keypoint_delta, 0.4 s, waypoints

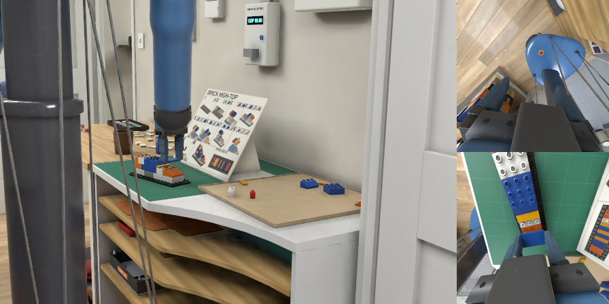R -175 366 1764, 1 100 0, 74 -1 67, 47. L -517 352 1514, -2 100 -9, 93 -1 -36, 94. Base. Camera 451, 0 19 98, 100 -1 0

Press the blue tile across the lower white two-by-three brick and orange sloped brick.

R493514507508500506490500498 L500500500 B500500500
